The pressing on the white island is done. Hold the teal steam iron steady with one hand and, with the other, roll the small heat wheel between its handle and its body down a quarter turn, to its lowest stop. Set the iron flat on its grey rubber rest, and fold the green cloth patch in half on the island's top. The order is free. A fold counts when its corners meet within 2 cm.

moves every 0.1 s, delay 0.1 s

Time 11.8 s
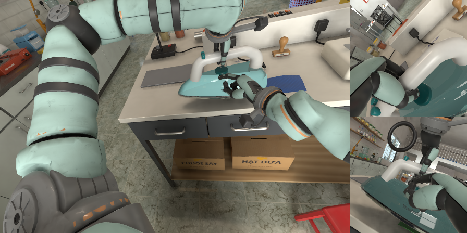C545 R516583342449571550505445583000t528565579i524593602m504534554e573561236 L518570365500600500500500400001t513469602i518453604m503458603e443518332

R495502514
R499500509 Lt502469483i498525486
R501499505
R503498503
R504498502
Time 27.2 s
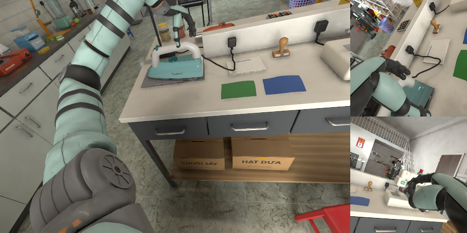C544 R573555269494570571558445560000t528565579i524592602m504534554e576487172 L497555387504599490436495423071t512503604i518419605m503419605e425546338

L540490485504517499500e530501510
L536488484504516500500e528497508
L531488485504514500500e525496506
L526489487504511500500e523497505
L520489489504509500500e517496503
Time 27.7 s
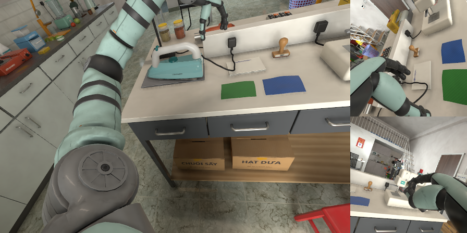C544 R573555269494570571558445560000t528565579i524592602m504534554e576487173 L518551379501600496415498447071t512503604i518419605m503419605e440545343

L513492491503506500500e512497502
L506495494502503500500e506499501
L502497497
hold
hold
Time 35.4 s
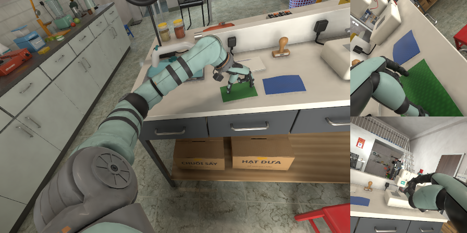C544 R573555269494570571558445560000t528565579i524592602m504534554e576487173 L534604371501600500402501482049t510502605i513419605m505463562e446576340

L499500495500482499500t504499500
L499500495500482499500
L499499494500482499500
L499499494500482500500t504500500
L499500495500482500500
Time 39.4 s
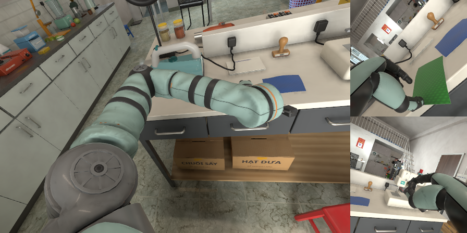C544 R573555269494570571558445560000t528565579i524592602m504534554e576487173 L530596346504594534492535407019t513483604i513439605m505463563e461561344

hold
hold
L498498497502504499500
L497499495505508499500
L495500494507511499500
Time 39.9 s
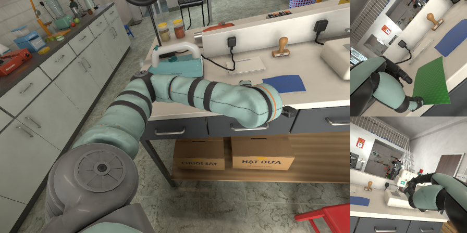C544 R573555269493570571558445560000t528565579i524592602m504534554e576487173 L530596346505593535489536407019t513483604i513439605m505463563e459564344

L494500494508514498500
L495501494509515498500
L495502494510515498500
L495504494511513496500
L496505495513510494500
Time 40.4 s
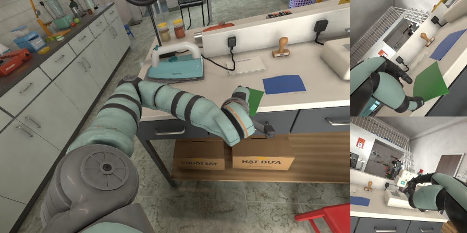C544 R573555269493570571558445560000t528565579i524592602m504534554e576487173 L528597343519587547468550419019t513483604i513439605m505463563e449564343

L497508496514508493500e493504498
L497509496514507492500e495506498
L497510497515506492500e497511497
L498510497514505492500e499513497
L498507497511504494500
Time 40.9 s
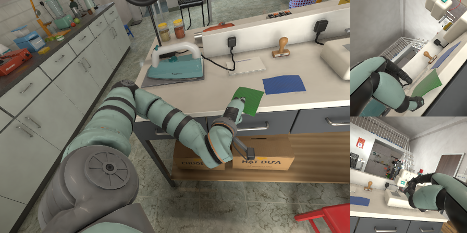C544 R573555269493570571558445560000t528565579i524592602m504534554e576487173 L527602342537568563466573441019t513483604i513439605m505463563e444567342

L499504498508503496500
L499502498504502497500
hold
L500498499500500500500
hold
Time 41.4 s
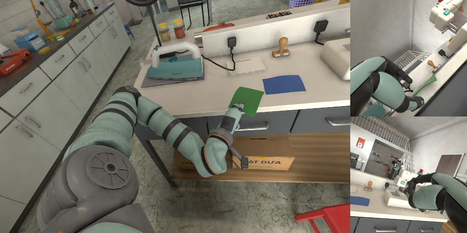C544 R573555269494570571558445560000t528565579i524592602m504534554e576487173 L527605342545557568469582452019t513483604i513439605m505463563e444571341

L500498500
L502499503
L504499506
L504499507
L504500508
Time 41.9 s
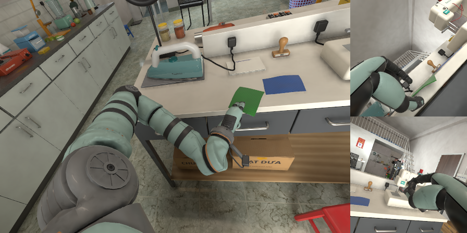C544 R573555269494570571558445560000t528565579i524592602m504534554e576487173 L528605343545558568468582452019t513483604i513439605m505463563e444570342

L505500507
L505499506
L502499503
hold
hold
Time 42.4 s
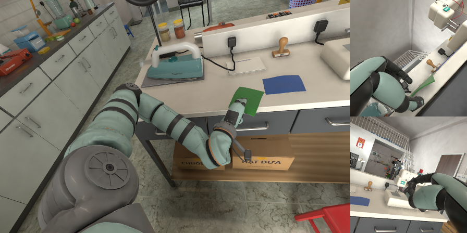C544 R573555269494570571558445560000t528565579i524592602m504534554e576487173 L530606347545557568468582452019t513483604i513439605m505463563e445569342

L500498499t500497500i500503500
Lt500495500i500505500
Li500505500
Lt499496500i500505500
Lt499496500i500505500
Li500505500
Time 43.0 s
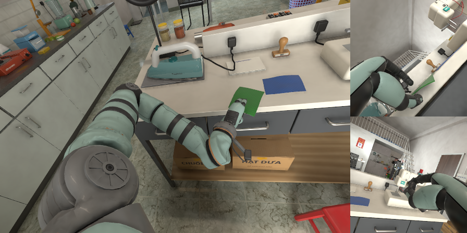C544 R573555269494570571558445560000t528565579i524592602m504534554e576487173 L530606347545558568468582452011t513478604i513444605m505463563e445569342

Lt500496500i500505500
Lt500496500i500505500
Lt500496500
Lt500496500i500502500
Li501504499m500500499
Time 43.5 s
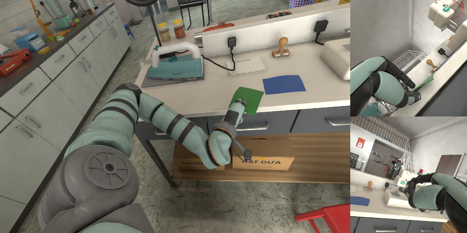C544 R573555269494570571558445560000t528565579i524592602m504534554e576487173 L530606347545558568468582452002t513472604i513451606m505463563e445569342

Lt500495499i501507498m500500497
Lt500498500i500499500m500501500
Lt500498500i499497501m500500501
hold
Li500499500
Lt500498500
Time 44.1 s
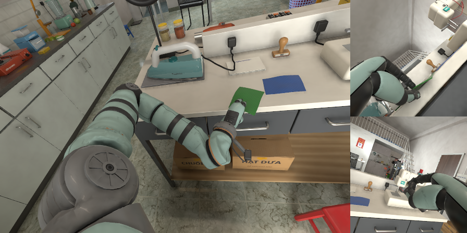C544 R573555269494570571558445560000t528565579i524592602m504534554e576487173 L530606347545558568468582452000t513470605i513452605m505463562e445569342

hold
L500496501496500502500t500497499
L501492502492500505500
L503488504489500508500e501476505
L503487505487500509500e501471505
L503486506485500510500
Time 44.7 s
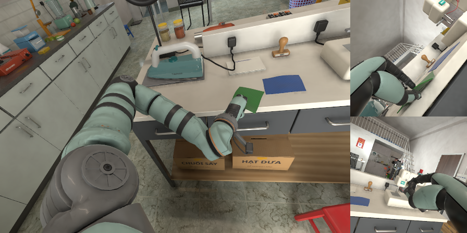C544 R573555269494570571558445560000t528565579i524592602m504534554e576487173 L531603348539570560462571441002t514472605i514452605m505463563e445563343

L504486507484500510500t499496499
L504487506485500510500t499500500
L504488506485500510500t500501500
L505489507484500510500
L506490509484500510500
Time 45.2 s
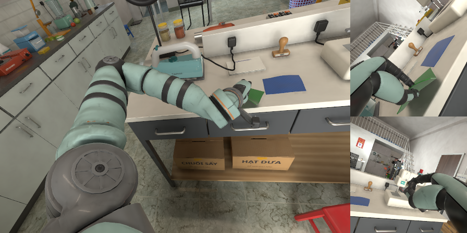C544 R573555269494570571558445560000t528565579i524592602m504534554e576487173 L533598351523590536451543424000t513468604i514452605m505463563e443549344

L506491509485500510500
L506492509485500510500
L506493510484500510500
L506495510484500510500
L507497510485500509500
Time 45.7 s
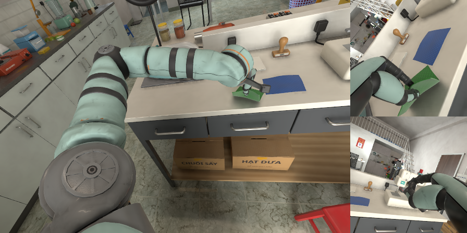C544 R573555269494570571558445560000t528565579i524592602m504534554e576487173 L536595356504600507445508417000t513469604i514452605m505463563e446543344

L507498510485500509500
L507499510485500510500
L506501510485500510500
L506502510485500510500
L506503510485500510500
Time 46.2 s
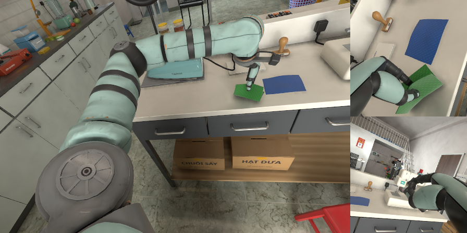C544 R573555269494570571558445560000t528565579i524592602m504534554e576487173 L539596361485596478447473419000t513469604i514452605m505463563e457543345

L506505509485500510500
L506506508486499509500
L505507507486499509500
L504507506486500509500
L503505504489500508500
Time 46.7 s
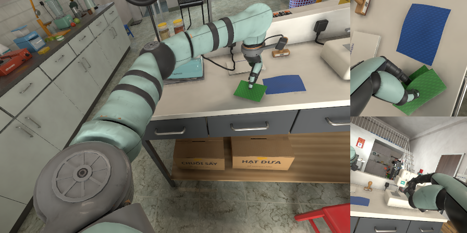C544 R573555269494570571558445560000t528565579i524592602m504534554e576487173 L542599366469581451456442432000t513469604i514452605m505463563e474547343

L501505502492500506500
L500505502496500503500
L500506502
L500504500
hold
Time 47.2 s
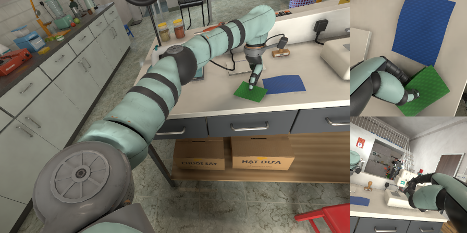C544 R573555269494570571558445560000t528565579i524592602m504534554e576487172 L543603367463573442460431439000t513469604i514452605m505463563e487550339

hold
hold
L500498500t500504500i499496500
L500497501i499495500
L500497501t500506500i499492500
L500497500t500503500
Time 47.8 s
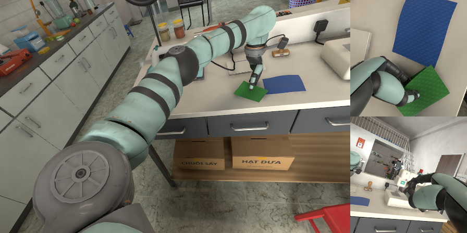C544 R573555269494570571558445560000t528565579i524592602m504534554e576487172 L544603368463573443460432439001t513471604i513451605m505463563e488550338

L500497499503500498500t500504500i499492500
L499497499507500496500t500504500i499491501
L498497499511500494500i499491501
L498497499513500492500t500504500i499490501
L497497499513500491500i499491501e472494508
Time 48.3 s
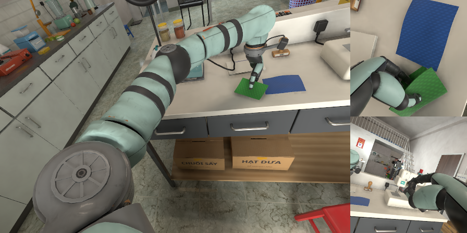C544 R573555269493570571558445560000t528565579i524592602m504534554e576487173 L544602369467580451456441432011t512477604i513444605m505463563e481549341

L497497500513500490500t500503500i499490501
L497497500514500491500
L496497500514500491500t500503500i500492500
L495497501513500491500
L494495501513500491500t500504501
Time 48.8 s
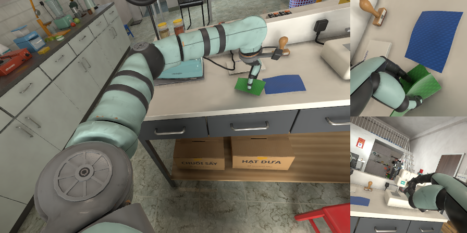C544 R573555269493570571558445560000t528565579i524592602m504534554e576487172 L543602370482595474448469420019t512481604i512434606m505463563e466546344

L493495500514500491500t500503500i500503500
L493495500514500491500t500504500i500503500
L493496501513500491500
L492496502513500491500t500504500i500499500
L491495502514500491500i500499500
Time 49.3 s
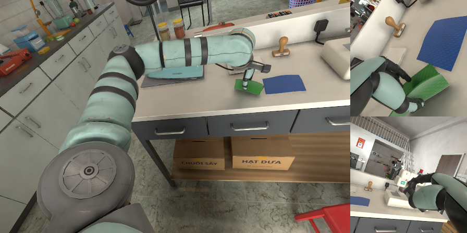C544 R573555269493570571558445560000t528565579i524592602m504534554e576487172 L541600372500600500445500416024t512485604i512434605m505463563e453545345

L491496501513500492500
L495500500508500495500
L498503500
L500504499
L500504499
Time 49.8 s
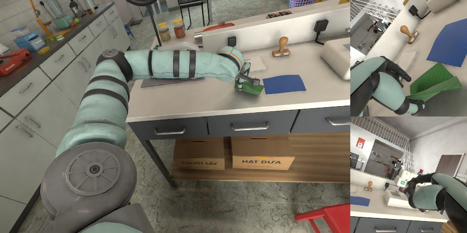C544 R573555269494570571558445560000t528565579i524592602m504534554e576487172 L538600373511598517447521418027t512488604i512433605m505463563e447546344

L499504499t501500500
L499503499
L500502499
L500501498
L500501498
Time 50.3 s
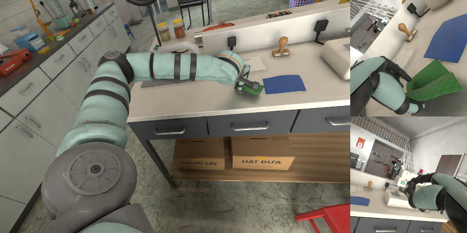C544 R573555269494570571558445560000t528565579i524592602m504534554e576487173 L538603373511598517447521418027t513488604i512433605m505463563e447547345

L500502499
hold
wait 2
Lt501502501
L500500499502501499500t501504501i500498500
L499497497504504497500t501505501
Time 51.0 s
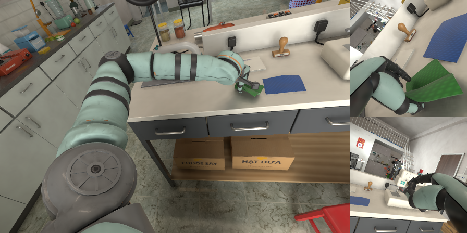C544 R573555269494570571558445560000t528565579i524592602m504534554e576487173 L538603373511598517447520418026t512487604i512433605m505463563e447547345

L498494494506505496500t501505500
L498491493507506495500t501505500
L498489492507506494500t500501500
L498489491508503494500t500499500
L500490490508502494500
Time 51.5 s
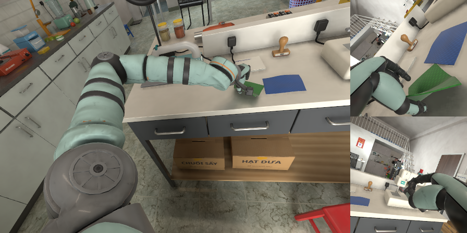C544 R573555269494570571558445560000t528565579i524592602m504534554e576487172 L537600371520595525441533426032t513492605i512432605m505463563e442546344

L500491490508501493500
L501491491507500494500e500502500
L502491493506500496500e502499501
L505490497e506501501
L507490503499500500500
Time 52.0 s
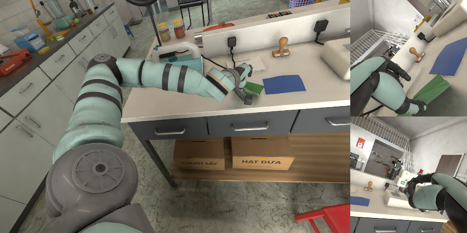C544 R573554269494570571558445560000t528565579i524592602m504534554e576487172 L538595367531587538445549432031t513491605i512432605m505463563e440546343

L508491508497500502500
L509494509496500504500
L510496510495500504500
L509498511495500504500
L508500511495500504500
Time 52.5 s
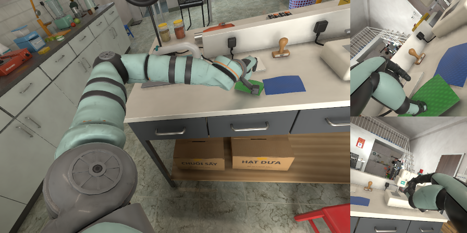C544 R573555269494570571558445560000t528565579i524592602m504534554e576487173 L543593371527591533443542430031t513491605i512432605m505463563e444546344

L508502510495500504500
L508504509496500503500
L508505509496500503500
L507507508496500504500
L505510506496500504500
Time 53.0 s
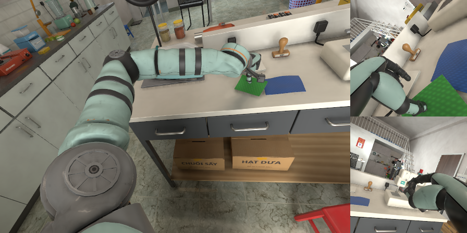C544 R573555269494570571558445560000t528565579i524592602m504534554e576487173 L548595377520595524440531426031t513491605i512432605m505463563e451547345

L504510504495500503500
L503509504495500503500
L503506502497500503500
L501502500
hold
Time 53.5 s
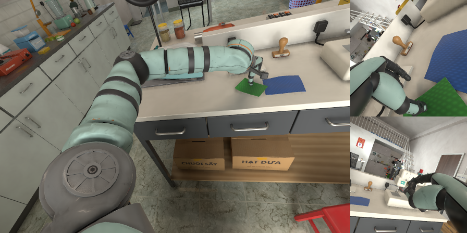C544 R573555269494570571558445560000t528565579i524592602m504534554e576487173 L550601380513598516438521424031t513491605i512432605m505463563e456549345

hold
hold
hold
L499501498
L499503498
L498502498
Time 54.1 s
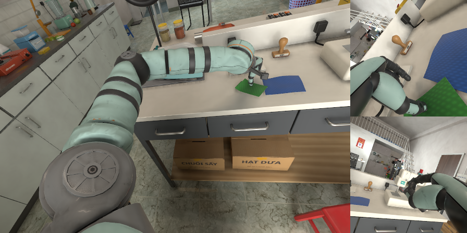C544 R573555269494570571558445560000t528565579i524592602m504534554e576487173 L550602380513598516438521424031t513491605i512432605m505463563e456549345

L497503498
L497502499
L496501500t499502500
L495501501t499503500
L494501501t498504500
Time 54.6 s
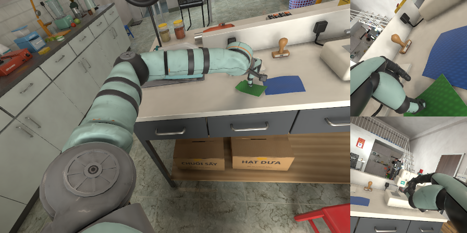C544 R573555269494570571558445560000t528565579i524592602m504534554e576487173 L549603380513598516438520424027t514487605i512432605m505463563e456550346

L494501501t497505500
L494501500t497506500
L495501500t497506500
L495501500t497506500
L494501500t497507500
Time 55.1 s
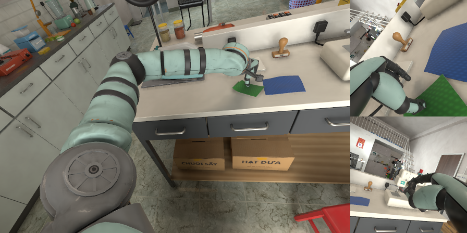C544 R573555269494570571558445560000t528565579i524592602m504534554e576487173 L547603380513598516438520424028t514488604i512432605m505463563e453549345

L494501500
Lt497507500
L498501500
hold
hold
L498498500
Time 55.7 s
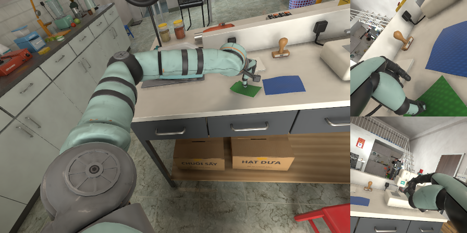C544 R573555269494570571558445560000t528565579i524592602m504534554e576487173 L545603380513598516438520424030t512490604i512432605m505463563e452549345

L498495500t498506500
L499493500
L499492500t500501500
L495493501t501496500
L490495503500501500500t502495500
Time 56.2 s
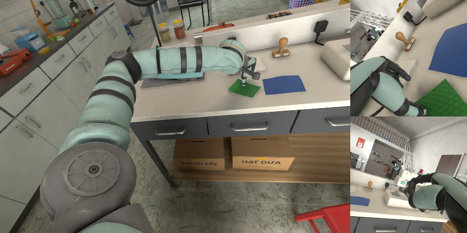C544 R573555269494570571558445560000t528565579i524592602m504534554e576487173 L544600381513598516438521424035t511495604i512432605m505463563e451547345

L487498505500502500500
L488500505500503500500
L492501503e498498500
L496503501e500499500
L498504500
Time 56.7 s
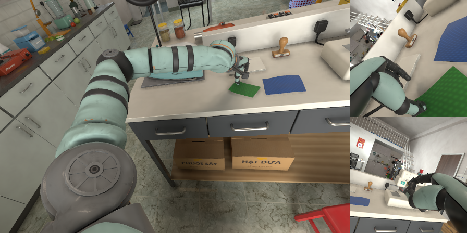C544 R573555269494570571558445560000t528565579i524592602m504534554e576487173 L539601383514598515435520426030t512490604i512432605m505463563e447545344

L499504499
L500504498
L500504499
L500505500
L500504500
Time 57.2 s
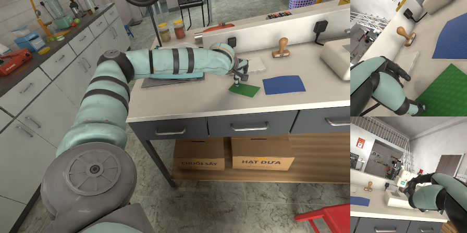C544 R573555269494570571558445560000t528565579i524592602m504534554e576487173 L539603384514598515436520426029t512489604i512432605m505463563e447546345

L500501500
L500498500
L500494499t501501501
L499492498
L495492494
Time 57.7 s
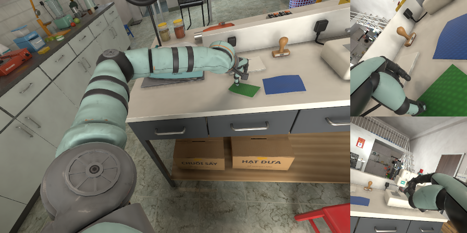C544 R573555269493570571558445560000t528565579i524592602m504534554e576487173 L539601383513598515435520426030t513490605i512432605m505463563e446545344

L491494491
L491498491
L494502493
L497504496t500500499
L499505499
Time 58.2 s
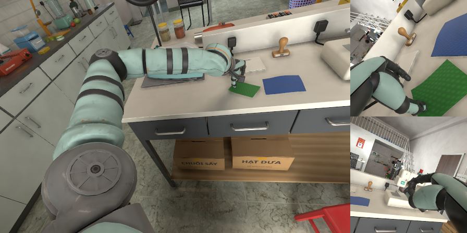C544 R573555269494570571558445560000t528565579i524592602m504534554e576487173 L536601380514598516436521426030t513490605i512432605m505463563e443544344

L500505499
L500504498
L500504499
L500504500
Lt501501501
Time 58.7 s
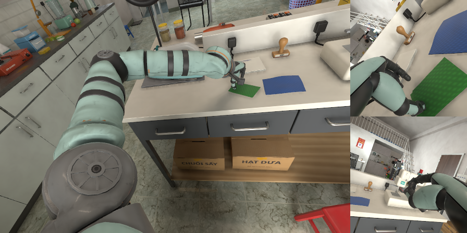C544 R573555269494570571558445560000t528565579i524592602m504534554e577487173 L536603380513598515436520426029t512489604i512432605m505463563e443545344

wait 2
L500502500
L500500500t501502501
L500498500
L500496500
L499495499
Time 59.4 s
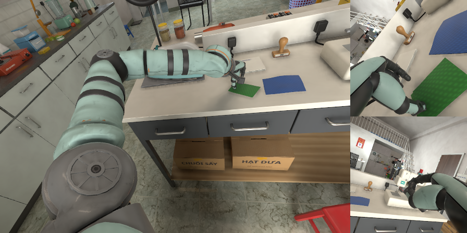C544 R573555269494570571558445560000t528565579i524592602m504534554e576487173 L536602380513598515435520426030t512490605i512432605m505463563e443545344

L499494498t501501500
L500493498t500499499
L500493499
L499493499
L499493499
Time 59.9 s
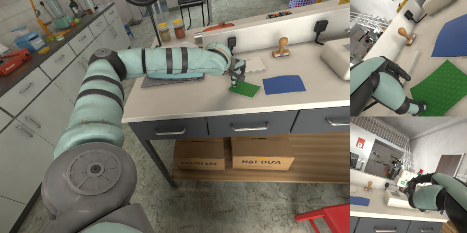C544 R573555269494570571558445560000t528565579i524592602m504534554e576487173 L536600380513598515436520426030t513490605i512432605m505463563e443544344

L499490498499500501500
L499487497497500502500
L498486497497500503500
L498487497497500503500
L499492497
